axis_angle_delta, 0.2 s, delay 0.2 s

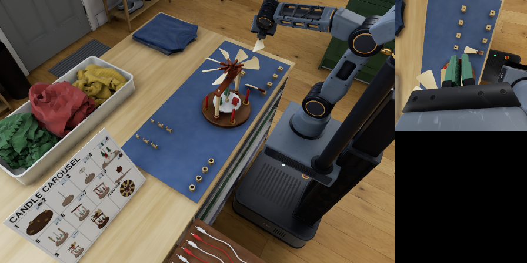R 401 -117 374, 23 -51 -83, -93 -36 -4, 7. Base. Camera 66 910 1083, 32 -50 -81, -84 -54 0

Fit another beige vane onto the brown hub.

position: 0.7 3.6 0.3; rotation: -0.05 -0.09 0.99 17.8; gripper: 0.0
base: 0.0 0.0 0.0
